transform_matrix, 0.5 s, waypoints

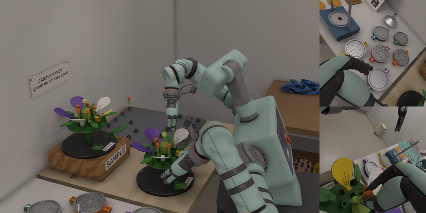R 403 19 970, 1 0 -100, -5 100 0, 3, tips 13 27 104, 14 49 106, 6 36 57. L 330 353 1037, 36 -80 -48, -51 -60 62, 81, tips 13 10 103, 18 -89 104, 3 -89 105. Base. Camera 119 1372 1680, 22 -89 -41, -97 -23 -3
right matrix: -0.999 -0.052 0.007 0.403 -0.052 0.999 -0.002 0.019 -0.007 -0.002 -1.000 0.970; gripper: 0.003; thumb: 0.013 0.027 0.104; index: 0.014 0.049 0.106; middle: 0.006 0.036 0.057
left matrix: 0.779 -0.515 0.359 0.330 -0.024 -0.595 -0.803 0.353 0.627 0.617 -0.476 1.037; gripper: 0.081; thumb: 0.013 0.010 0.103; index: 0.018 -0.089 0.104; middle: 0.003 -0.089 0.105
base: 0.000 0.000 0.000

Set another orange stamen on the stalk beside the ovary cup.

right matrix: -0.998 -0.055 0.003 0.402 -0.055 0.998 0.002 0.019 -0.003 0.002 -1.000 0.955; gripper: 0.000; thumb: 0.013 0.031 0.103; index: 0.014 0.045 0.104
left matrix: 0.779 -0.515 0.358 0.330 -0.025 -0.596 -0.803 0.353 0.627 0.616 -0.477 1.038
